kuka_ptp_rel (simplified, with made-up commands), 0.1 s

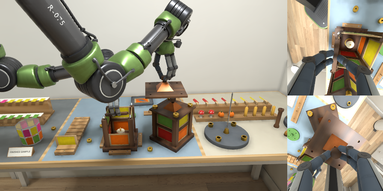R joints 5 22 97 39 -109 114, 585 -207 359, -1 -5 -100, -20 -98 6, 16, tips 0 -17 145, 12 16 146, -12 17 146. L joints -40 9 89 -32 -89 -101, 461 -45 201, -6 -12 -99, 76 64 -12, 6, tips 0 13 144, 12 -11 146, -12 -11 146. Torso joints 844. Base. Camera -34 -633 624, 69 60 -42, 64 -77 -4

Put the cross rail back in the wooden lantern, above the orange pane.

R: GRIP(1.4)
L: PTP_REL {A1 0.12, A2 0.02, A3 -0.41, A4 0.23, A5 0.30, A6 0.14}
L: GRIP(0.0)
